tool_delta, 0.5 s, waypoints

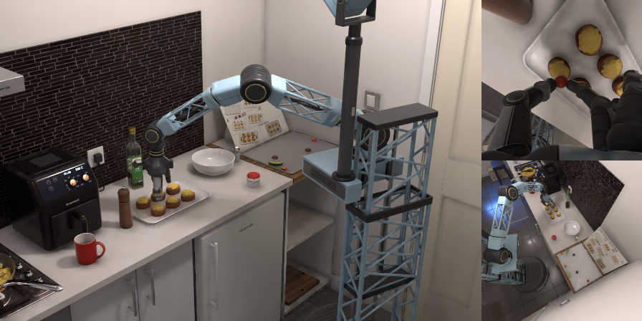R -339 1255 2388, 0 100 1, -2 -1 100, 16, tips 0 -22 176, 30 114 166, 0 18 179, -30 114 166. Camera 1354, 0 42 91, 100 0 0

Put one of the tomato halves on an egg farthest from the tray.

R511492519500501500485t500503499i500500500m500496499r500501499
